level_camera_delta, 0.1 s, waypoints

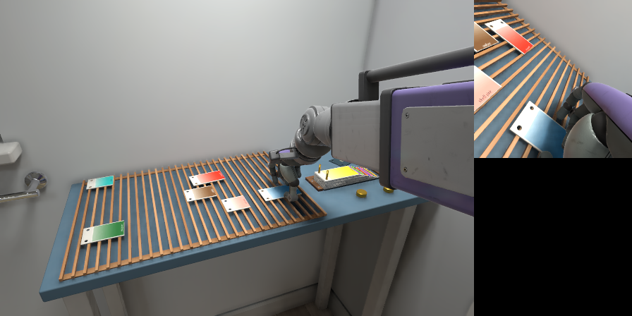R 101 383 580, 0 100 0, -31 0 95, 25, tips 16 17 107, 17 79 105, 6 36 86, -9 32 78, -18 32 70. Base. Camera 396, 0 45 89, 100 1 0

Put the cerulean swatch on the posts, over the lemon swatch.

R500507500500499500495t500504498i500496500m500500500r500500499l501500500 B500500500
